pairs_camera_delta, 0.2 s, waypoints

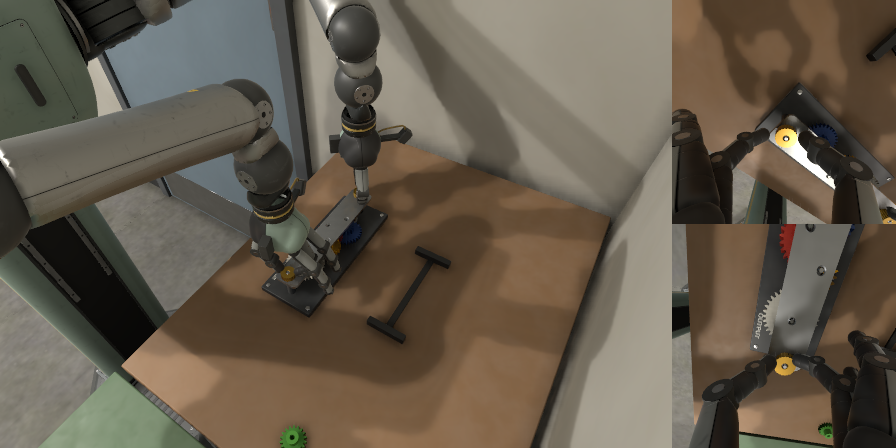R -82 75 742, 6 65 76, 96 17 -22, 16, tips 0 -17 143, 23 78 145, 0 17 145, -23 78 145. L 48 -71 864, 5 66 75, 8 75 -66, 32, tips 0 26 145, 23 -98 133, 0 -24 147, -23 -100 132. Base. Camera 1527, -5 -66 -75

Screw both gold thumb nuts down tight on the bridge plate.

R: position x=-1 y=+5 z=-6 rotation rx=-0.6 ry=+0.1 rz=+0.4 grip=-15 thumb thumb_x=+0 thumb_y=+30 thumb_z=-16 index index_x=+0 index_y=+0 index_z=+0 middle middle_x=+0 middle_y=-43 middle_z=-28 ring ring_x=+0 ring_y=+0 ring_z=+0 | L: position x=-1 y=+1 z=-2 rotation rx=+0.1 ry=+0.1 rz=+0.1 grip=+1 thumb thumb_x=+0 thumb_y=+0 thumb_z=+0 index index_x=+0 index_y=-4 index_z=-4 middle middle_x=+0 middle_y=+0 middle_z=+0 ring ring_x=+0 ring_y=-3 ring_z=-3 | base forward=+0 left=+0 turn_left=+0.0
